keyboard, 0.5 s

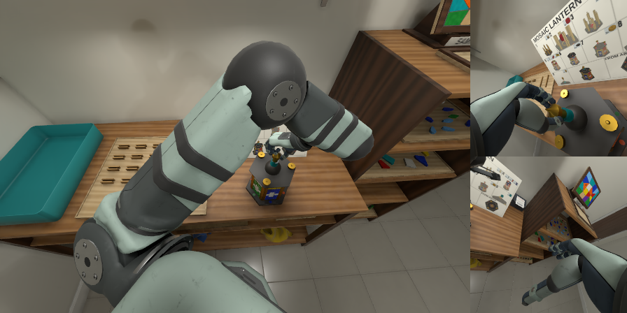R 402 262 82, 0 100 1, 55 -1 84, 81, tips 13 -10 103, 18 89 104, 3 90 105, -11 90 102. L 135 449 350, -1 100 -1, 77 0 -64, 24, tips 12 -21 105, 20 -57 105, 5 -58 105, -8 -34 55. Base. Head 33 53. Camera 684, 0 80 60, 100 0 0

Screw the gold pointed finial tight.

L> f1 e6 x17 thumb 1 -10 -3 index 0 3 -1 middle 0 3 -2 ring 0 0 -2
